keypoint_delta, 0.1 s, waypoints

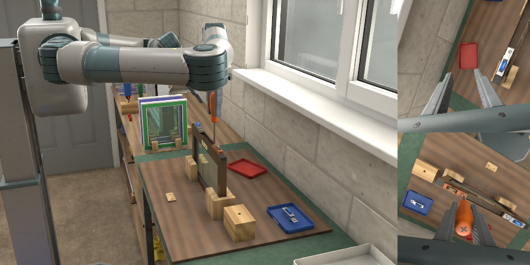R 48 408 1265, 0 100 -1, -58 1 82, 27. L 20 426 1531, 55 83 -1, -60 39 -70, 46. Base. Camera 782, -1 36 93, 100 1 0

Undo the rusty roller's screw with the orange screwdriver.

R501494500484500503514500497 L500500500501500499500500500 B500500500
